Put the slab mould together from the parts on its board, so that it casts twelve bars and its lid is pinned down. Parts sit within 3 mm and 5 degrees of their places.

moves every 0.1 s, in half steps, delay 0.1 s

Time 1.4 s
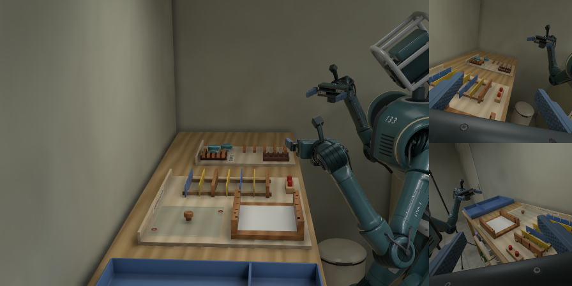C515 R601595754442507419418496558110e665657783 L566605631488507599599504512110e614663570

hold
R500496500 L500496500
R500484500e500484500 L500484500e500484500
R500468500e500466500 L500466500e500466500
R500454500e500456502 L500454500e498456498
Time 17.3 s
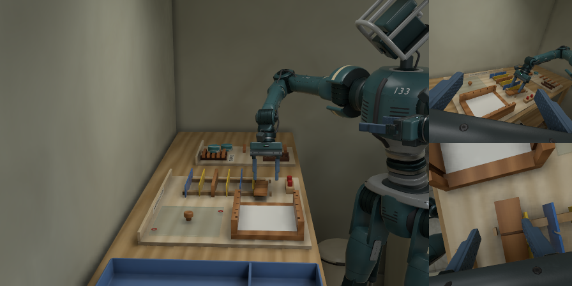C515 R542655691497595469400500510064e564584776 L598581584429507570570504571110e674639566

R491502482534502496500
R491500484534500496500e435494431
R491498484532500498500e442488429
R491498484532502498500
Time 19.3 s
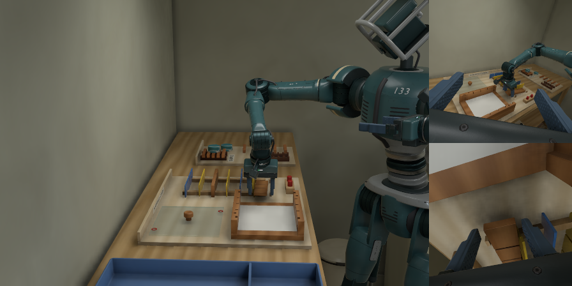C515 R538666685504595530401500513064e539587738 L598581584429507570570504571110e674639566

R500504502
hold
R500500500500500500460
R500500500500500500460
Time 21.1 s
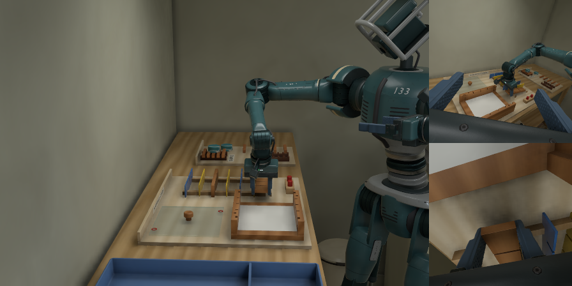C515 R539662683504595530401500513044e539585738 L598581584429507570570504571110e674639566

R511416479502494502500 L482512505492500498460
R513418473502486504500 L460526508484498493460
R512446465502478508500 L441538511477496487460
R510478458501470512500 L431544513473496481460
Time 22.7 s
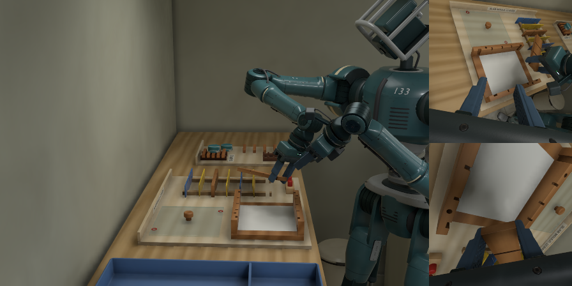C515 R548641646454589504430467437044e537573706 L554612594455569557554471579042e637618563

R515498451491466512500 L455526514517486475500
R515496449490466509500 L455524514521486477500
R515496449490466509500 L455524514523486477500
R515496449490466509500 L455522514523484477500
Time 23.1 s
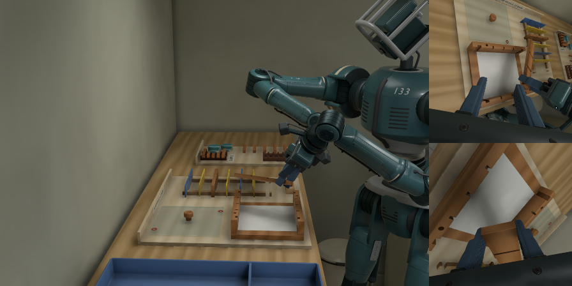C515 R551641635448584485451457424044e538573701 L544618598463569562538450578042e628616568

R517496449490466507500 L455522514523484479500
R517496449490466507500 L455520514525484483500
R517496449488466507500 L457520512527482485500
R517496451488466507500 L457520514527482485500
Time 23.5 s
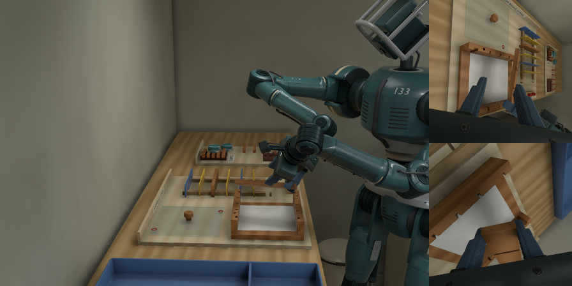C515 R554640623449579465475448418044e538573698 L534622601465562570520432571042e622614574

R514496461492474506500 L461524522527482487500
R509496474494482504500 L464528530524484491500
R507498486496490502500 L480532537514490495500
L492526538506494498500
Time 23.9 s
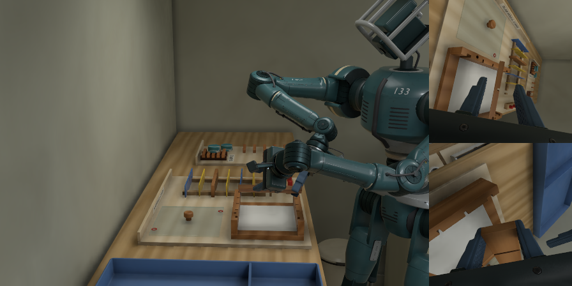C515 R557639616454574452492442419044e538574698 L526628606461552576505419558042e619617580

L501516524
hold
hold
hold
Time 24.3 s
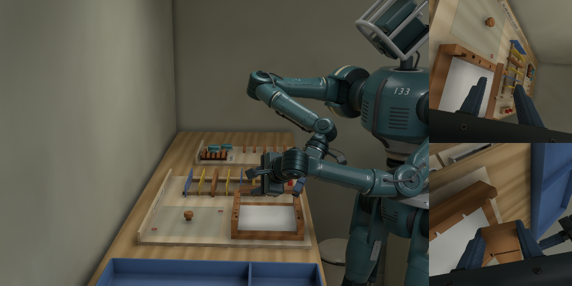C515 R557639616454574451492442419044e538574698 L526631611460551576504418557042e620619581

L501512512500500500497e501512512
L503524524
L504530534
L504528534
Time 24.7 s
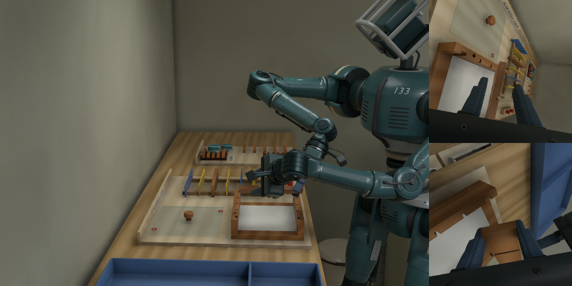C515 R557639616454574452492442419044e538574698 L527635614460551576504418557039e621623583

L504522530
L503516524
L501510514
hold
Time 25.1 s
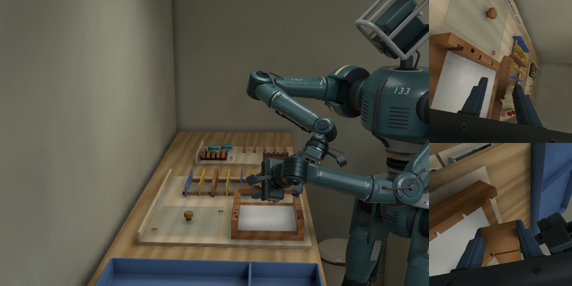C515 R557639616454574452492442419044e538574698 L528639620460551576504418557039e622626585

hold
L500500500502502500461
hold
L500500500500500500500
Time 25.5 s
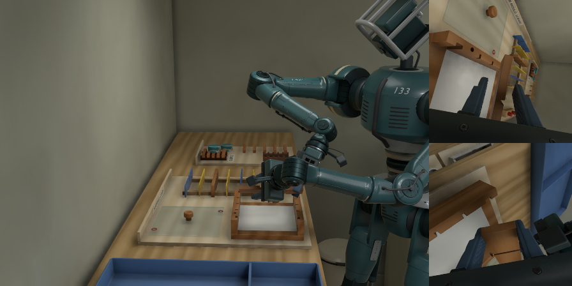C515 R557639616454574452492442419044e538574698 L527639620461551577505418557031e622626586

hold
hold
hold
hold
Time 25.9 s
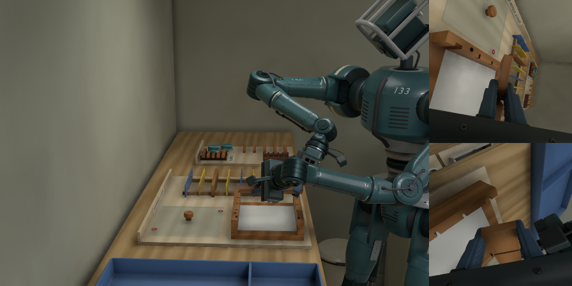C515 R557639616454574451492442419044e538574698 L528639620461551577505418557012e622626585

hold
R500500500500500500518
hold
hold
hold
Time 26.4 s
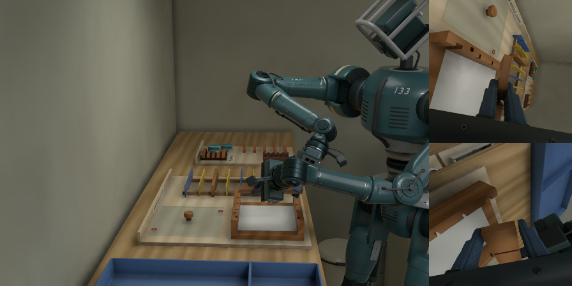C515 R557639616454574451492442419062e538574698 L528639620461551577504418557011e622626585

hold
hold
R506490506
R517470519
R516460537500506496500
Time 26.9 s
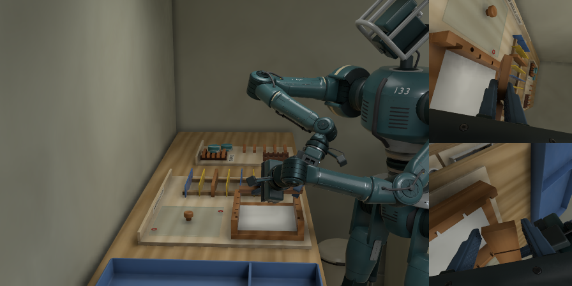C515 R557638616454574451492442419062e538573698 L527639620461551577504418557011e622626585

R501464556503514490500
R481480565503520484500e493482566
R463498564503526480500e494494572
R455510560503530476474e494506576 L498500500494500500500
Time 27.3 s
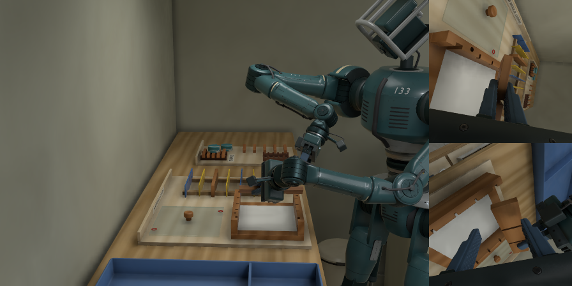C515 R558631627455578456481444419062e537569708 L528639620461551577505418557011e622626585

R451512558501528476500e500510576 L498504496486502499500
R451512560501528476500 L498506494478504499500
R451512562499528476500 L498508494472504497500
R451512560499528478500 L498508494468502496500
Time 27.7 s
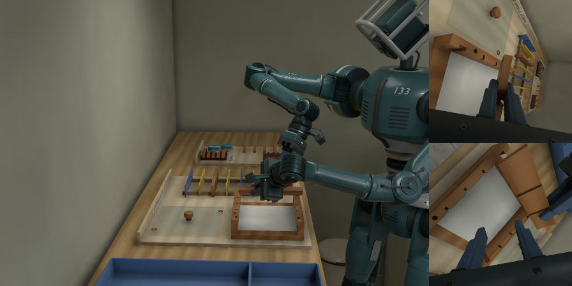C515 R546634642463587467452452427036e538572730 L527640619462560571505425566011e620623584

R449512559497528478500 L498508492468502500500
R451512560495528476500 L498506492468502500500
R451512560495528476500 L496506492468502500500
R451514562493526476500 L496506492468502502500
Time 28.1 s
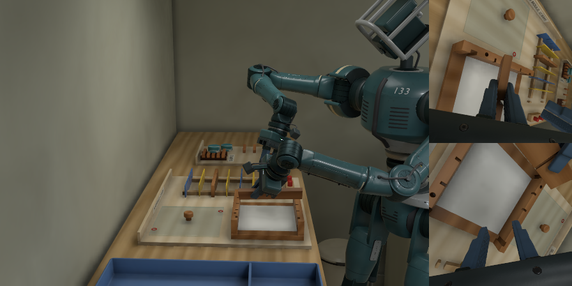C515 R536636655472592471430460441036e542576747 L527642617464576554506444583011e619619583

R451516564491526476500 L496506492468502502500
R451516564491526478500 L497506490468502502500
R451516566489526477500 L497504490468500504500
R453518566487526477500 L497504490468500506500
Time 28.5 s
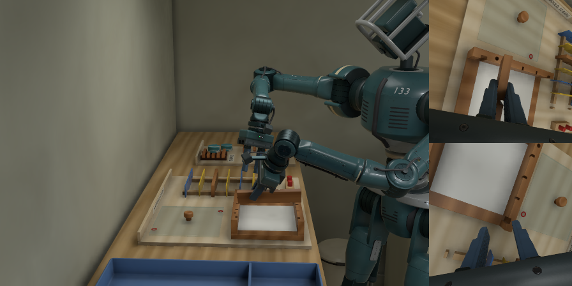C515 R525640669483594469413471459036e550580761 L526644615462586535509466594011e617616582

R454520568487526479500 L497504490468500506500
R452522570485526479500 L497504490470500506500
R450522568483524479500 L496504492470498506500
R450522568481524481500 L494514492476498507500e500506506
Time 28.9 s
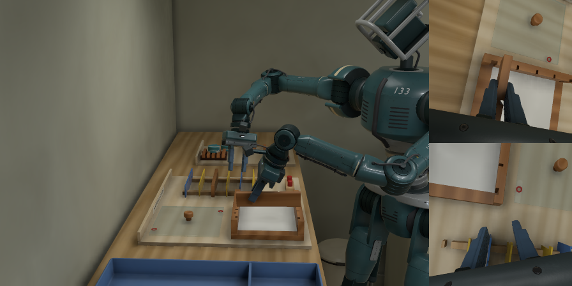C515 R514644684492592461403483480036e558583770 L525645613458590513510490599011e617614581

R450520570479524483500 L496530496486500505500
R448522571479524485500 L500532498494500502500
R446520571479524485500 L500516500
R455524560481520487500
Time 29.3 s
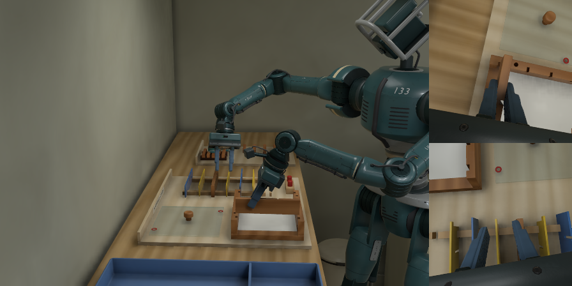C515 R503649700495585447400494500036e563584775 L524650612455589504510500599011e617617582

R470532539486514493500
R483528521492508498500
R494514508
hold
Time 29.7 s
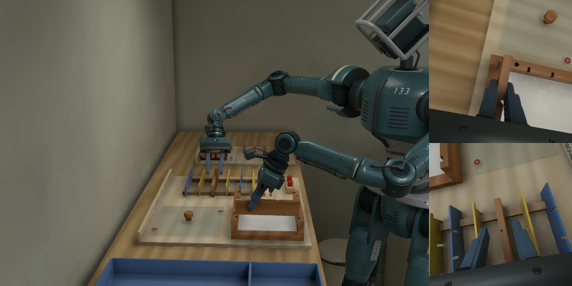C515 R497654708494580440400500509036e563585774 L524650612455589504510500600011e617617583

hold
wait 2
L500502498
L500506496498498498500
L502510496
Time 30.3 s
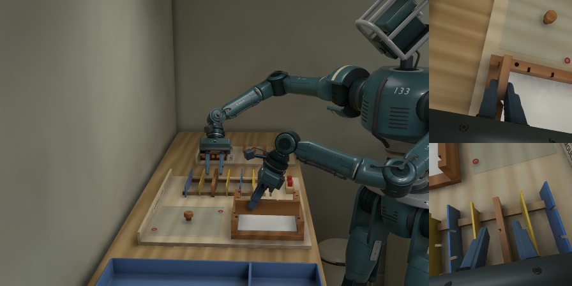C515 R497654708494580440400499509036e563585774 L524650612455589504510500600011e617617583

L500510500500500500500
L500512500
L500510500
L500506500
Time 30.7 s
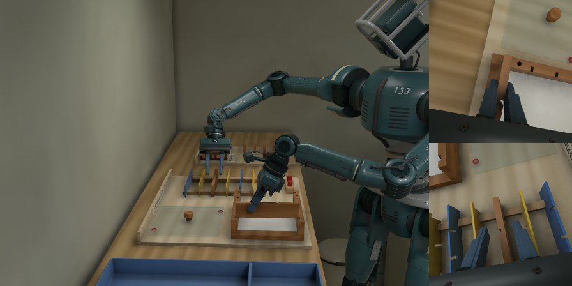C515 R497654708494580440400499509036e563585774 L524652612455589504509501600011e618617583

hold
hold
hold
L500516500
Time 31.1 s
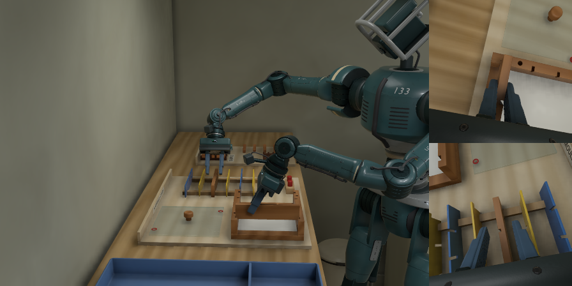C515 R497654708494580440400499509036e563585774 L524653612455589504509501600011e618618583

L500532500
L502540500
L500536500
L500528500
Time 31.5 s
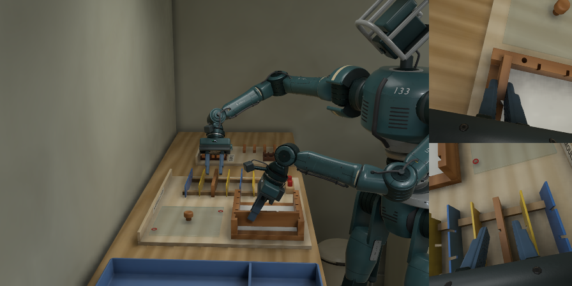C515 R497654708494580440400499509036e563585774 L525661612455589504509501600011e619621584

L500518502
L500510500
hold
L500500500
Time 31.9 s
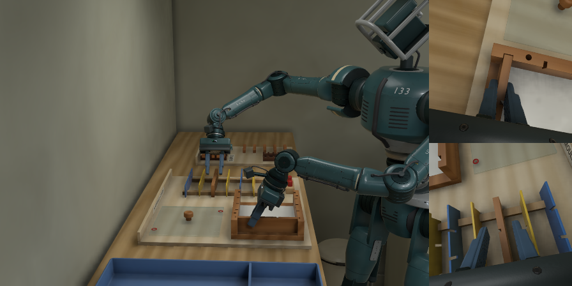C515 R497654708494580440400499509036e563585774 L525663612455589504509501600011e619621584

hold
R500504500 L500500500500500500515
R500522500
R500542500
R500546500
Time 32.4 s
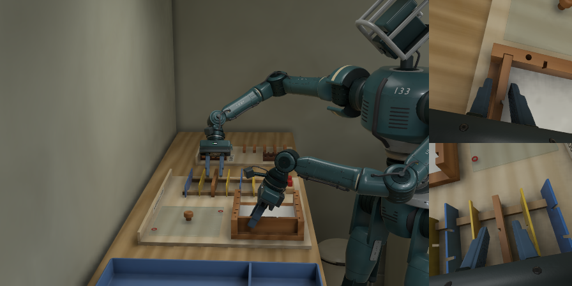C515 R497659708494580440400500509036e561586773 L525663612455589504509501600026e619621584

R500538500502500500464 L500496500500500500514
R500522500 L500476500
L502452496
L517434487500502504500
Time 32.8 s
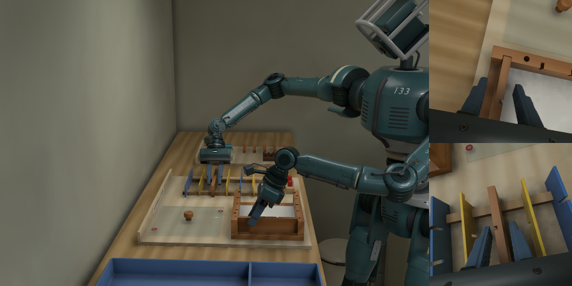C515 R497664708494580441400500509019e560587772 L525658611455589504509501600040e619619583

L533428474502502506500
L550436458501504510500
L563450449501506512500
L569458443501506514500e577516440
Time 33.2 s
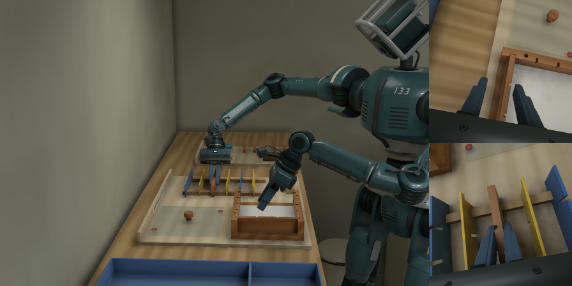C515 R497664708494580441400500509012e560587772 L533645605450586505512500599040e624618575

L569460443501508514500
L571460444501508514500
L571460446503506514500
L569460445503506514500
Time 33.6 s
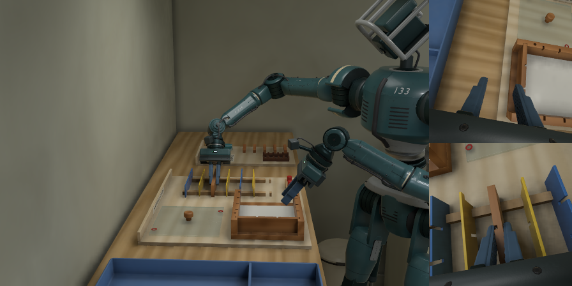C515 R497664708494580441400500509012e560587772 L550635591440579510517500599040e647620559

L569458443503508514500
L571458444503508512500
L571458446503506512500
L569458447503506514500
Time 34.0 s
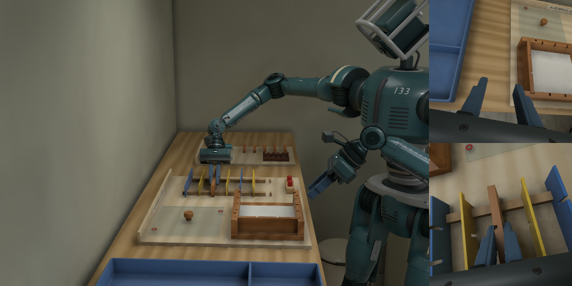C515 R497664708494580441400500509012e560587772 L565626578433572516522500598040e667617551

L565462449503506512500
L550470459501506510500
L535478472502504508500
L517488485
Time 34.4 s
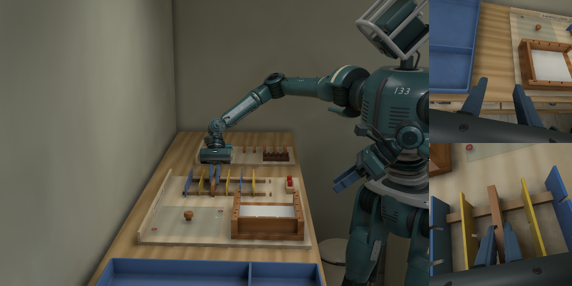C515 R497664708494580441400500509012e560587772 L576618569427566520526500597040e684612548

hold
L500500500
hold
R500496500 L500500500
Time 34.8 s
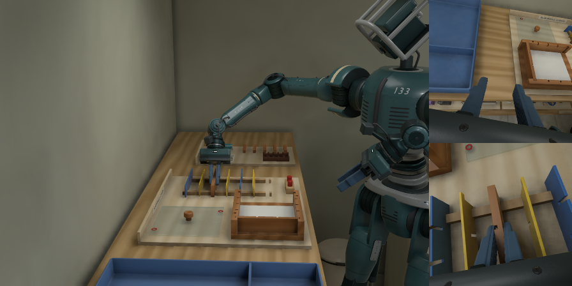C515 R497664708494580441400500509012e560587772 L577618569427566520526499597040e685611548

R500472498
R501446490
R504430470500504500500
R506428452500512500500
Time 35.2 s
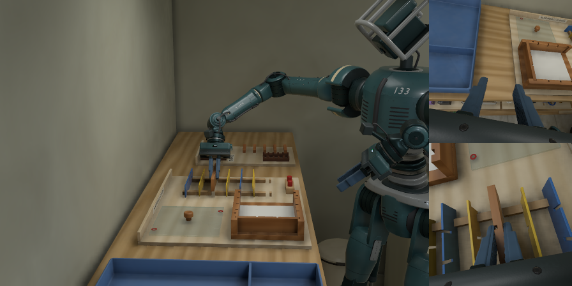C515 R497654705493580441401499510012e562585774 L577618569427566520526499597040e685611548

R515450451500524500500
R524474459500534500500
R528486463498538500500
R530488463498538500500
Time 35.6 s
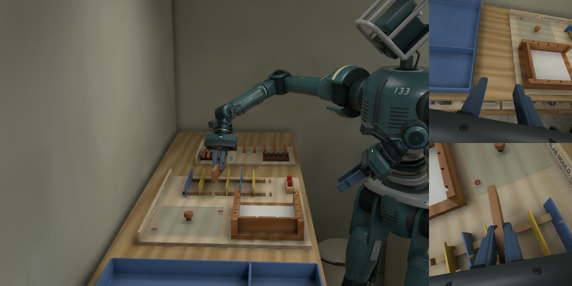C515 R502647695480580444405499532012e565584776 L577618569427566520526499597040e685611548

R530490463500538500500
R530488465500540498500
R530488467500540498500
R530490467500538500500
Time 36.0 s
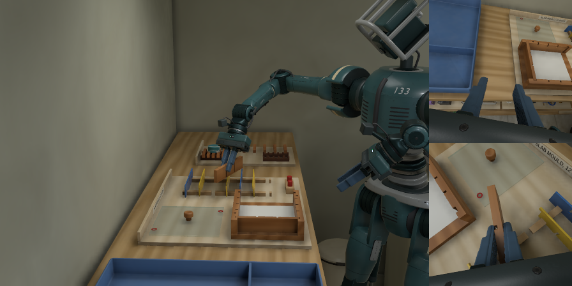C515 R509644687466581452418500558012e565584777 L577618569427566520526499597040e685611548

R530492465500540500500
R530492467498540500500
R530494467498540500500
R530496467500540500500
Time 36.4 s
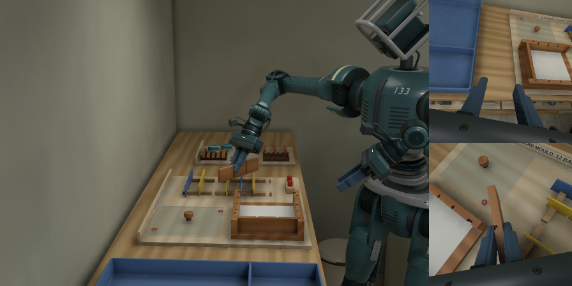C515 R515643680453580463438501579012e560585772 L577618569427566520526499597040e685611548

R530498467500540500500e451500447
R532500470500540500500
R532502470500538500500
R534504470500538498500
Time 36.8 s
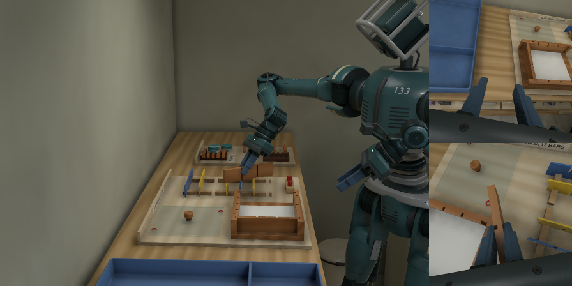C515 R521643674445580476461500592012e552585763 L577618569427566520526499597040e685611548

R534504470500540498500
R534502468500540500500
R534502468500538500500
R533506472500536500500e472508412
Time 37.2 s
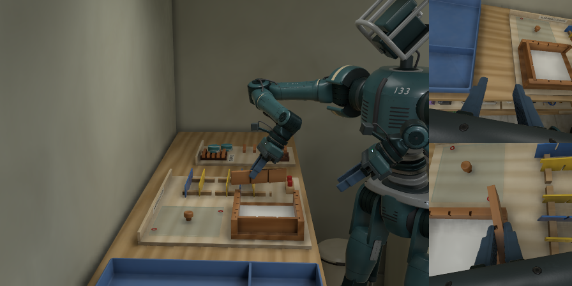C515 R530644666441581495493501600012e540589740 L577618568427566520526499597040e685611548

R525516477500530500500
R517522485500520500500
R508516494
R502506500
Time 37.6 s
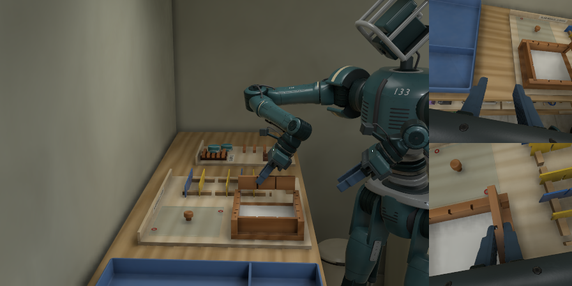C515 R533647662441581504508501600012e537591728 L577618568427566520526499597040e685612548

hold
R500500500500500500500
hold
R502502498
R502506498
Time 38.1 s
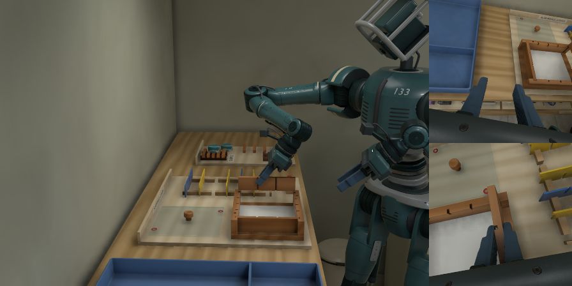C515 R533647662441581504508501600012e537591729 L577618568427566520526499597040e685612548

R500508500
R500508500
R500508500
R500508500
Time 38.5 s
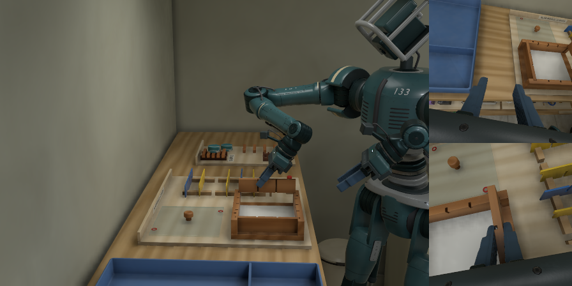C515 R534649662441581504508501600012e537592728 L577618569427566520526499597040e685612548

hold
R500502500
hold
hold
R500516500
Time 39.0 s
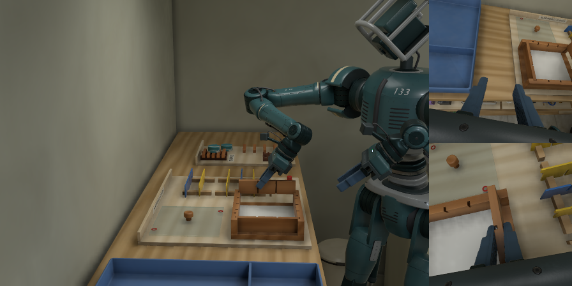C515 R534650662441581504508501600012e537593728 L577618569427566520526499597040e685612548

R500532500
R500538500498500500500
R500536500
R500530502
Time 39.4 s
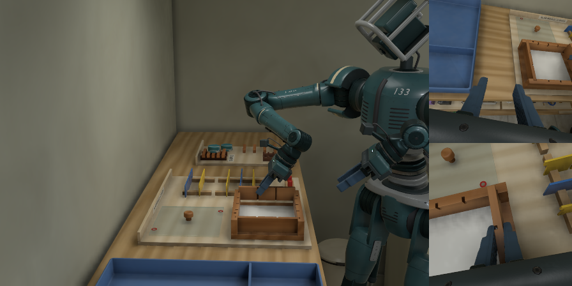C515 R534658662442581504508502600012e538596728 L577618569427566520526499597040e685612548

R500518500
R500508500
hold
hold
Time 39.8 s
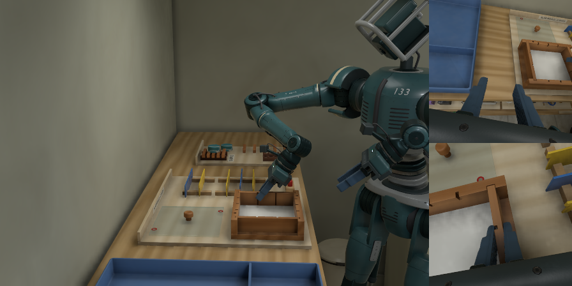C515 R533660662442581504508502600012e538598728 L577618568427566520526499597040e685612548

R500500500500500500512
hold
hold
hold
